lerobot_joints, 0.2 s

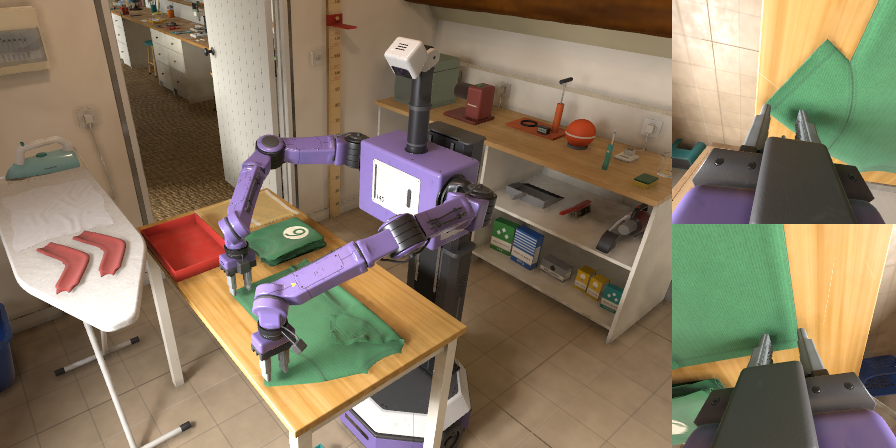R joints 97 32 67 79 -57 -85 -19, 581 -172 831, 2 0 -100, 100 -2 2, 38. L joints 99 7 40 39 -22 -80 -48, 675 173 832, 3 0 -100, -100 1 -3, 38. Torso joints 701. Base. Camera 1105 967 1763, -53 -68 -50, -79 61 0
{"right_j1.pos": 96.9, "right_j2.pos": 31.9, "right_j3.pos": 66.9, "right_j4.pos": 79.4, "right_j5.pos": -56.6, "right_j6.pos": -84.9, "right_j7.pos": -19.2, "right_grip.pos": 40, "left_j1.pos": 98.6, "left_j2.pos": 6.6, "left_j3.pos": 40.2, "left_j4.pos": 39.0, "left_j5.pos": -22.0, "left_j6.pos": -80.1, "left_j7.pos": -48.0, "left_grip.pos": 40, "t1.pos": 701.4, "forward.pos": 0.0, "left.pos": 0.0, "turn_left.pos": 0.0}

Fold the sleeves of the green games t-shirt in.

{"right_j1.pos": 95.7, "right_j2.pos": 31.9, "right_j3.pos": 66.0, "right_j4.pos": 79.9, "right_j5.pos": -57.2, "right_j6.pos": -83.5, "right_j7.pos": -19.4, "right_grip.pos": 40, "left_j1.pos": 95.1, "left_j2.pos": 5.1, "left_j3.pos": 40.7, "left_j4.pos": 34.0, "left_j5.pos": -20.5, "left_j6.pos": -82.6, "left_j7.pos": -49.1, "left_grip.pos": 40, "t1.pos": 701.4, "forward.pos": -0.2, "left.pos": 0.0, "turn_left.pos": 0.0}
